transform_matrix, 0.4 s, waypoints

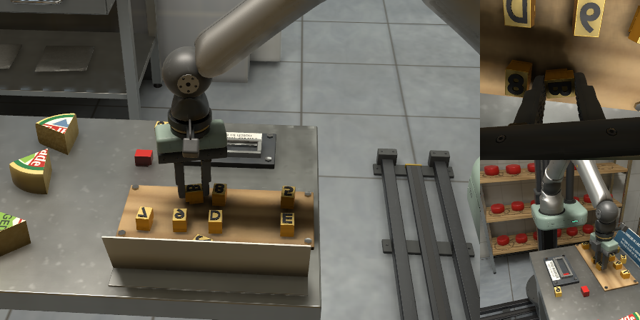R 624 53 895, 0 0 -100, 97 23 0, 29. Camera 470 1041 1683, 6 -80 -59, -100 -7 -1
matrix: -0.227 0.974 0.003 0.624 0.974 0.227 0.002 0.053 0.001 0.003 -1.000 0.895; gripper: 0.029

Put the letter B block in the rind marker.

matrix: -0.227 0.974 0.004 0.624 0.974 0.227 0.002 0.053 0.001 0.004 -1.000 0.933; gripper: 0.020
